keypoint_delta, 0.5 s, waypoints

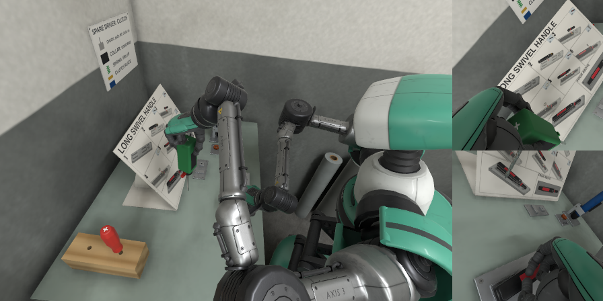R 105 617 383, -1 100 1, -52 -1 85, 0, tips 18 37 106, 19 56 108, 6 43 74, -10 40 66, -22 39 60. L -72 379 420, -1 100 1, 90 1 -44, 36, tips 15 -21 124, 23 -72 125, 7 -72 125, -10 -43 56, -22 -42 50. Base. Camera 661, 6 67 74, 100 -9 0

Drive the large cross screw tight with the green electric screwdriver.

R500500500t500500500i500500499m500500500r499500500l500500500 L646514567486500499519501498t502470491i499514496m499514495r500500500l500500500 B500500500
